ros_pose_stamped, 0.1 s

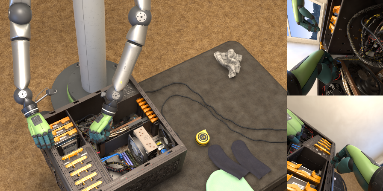R 703 -129 679, 37 24 -90, 78 44 44, 0, tips 11 46 121, 22 49 125, 3 54 126, -13 51 122, -27 53 110. L 663 75 609, 52 23 -82, -45 89 -3, 0, tips 17 -41 106, 19 -51 107, 7 -45 62, -10 -43 56, -22 -42 51. Camera 1533 134 2211, -57 6 -82, 3 100 5
right_pose: {position: {x: 0.7033, y: -0.1289, z: 0.6789}, orientation: {x: 0.488, y: 0.843, z: 0.203, w: 0.105}}
right_gripper: {position: 0.0000}
right_thumb: {thumb_x: 0.0111, thumb_y: 0.0462, thumb_z: 0.1211}
right_index: {index_x: 0.0224, index_y: 0.0486, index_z: 0.1251}
right_middle: {middle_x: 0.0035, middle_y: 0.0540, middle_z: 0.1263}
right_ring: {ring_x: -0.0125, ring_y: 0.0507, ring_z: 0.1215}
right_little: {little_x: -0.0272, little_y: 0.0533, little_z: 0.1095}
left_pose: {position: {x: 0.6629, y: 0.0753, z: 0.6092}, orientation: {x: -0.227, y: 0.928, z: 0.055, w: 0.292}}
left_gripper: {position: 0.0000}
left_thumb: {thumb_x: 0.0172, thumb_y: -0.0412, thumb_z: 0.1058}
left_index: {index_x: 0.0193, index_y: -0.0510, index_z: 0.1069}
left_middle: {middle_x: 0.0066, middle_y: -0.0447, middle_z: 0.0622}
left_ring: {ring_x: -0.0102, ring_y: -0.0427, ring_z: 0.0558}
left_little: {little_x: -0.0218, little_y: -0.0416, little_z: 0.0507}

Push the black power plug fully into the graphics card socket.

right_pose: {position: {x: 0.7037, y: -0.1290, z: 0.6783}, orientation: {x: 0.488, y: 0.843, z: 0.203, w: 0.104}}
right_thumb: {thumb_x: 0.0120, thumb_y: 0.0464, thumb_z: 0.1212}
right_index: {index_x: 0.0220, index_y: 0.0476, index_z: 0.1250}
right_middle: {middle_x: 0.0040, middle_y: 0.0514, middle_z: 0.1250}
right_little: {little_x: -0.0271, little_y: 0.0534, little_z: 0.1095}
left_pose: {position: {x: 0.6591, y: 0.0769, z: 0.6033}, orientation: {x: -0.226, y: 0.927, z: 0.057, w: 0.293}}
left_thumb: {thumb_x: 0.0195, thumb_y: -0.0561, thumb_z: 0.0962}
left_index: {index_x: 0.0225, index_y: -0.0367, index_z: 0.0972}
left_middle: {middle_x: 0.0066, middle_y: -0.0447, middle_z: 0.0621}
left_ring: {ring_x: -0.0106, ring_y: -0.0428, ring_z: 0.0555}
left_little: {little_x: -0.0211, little_y: -0.0408, little_z: 0.0510}
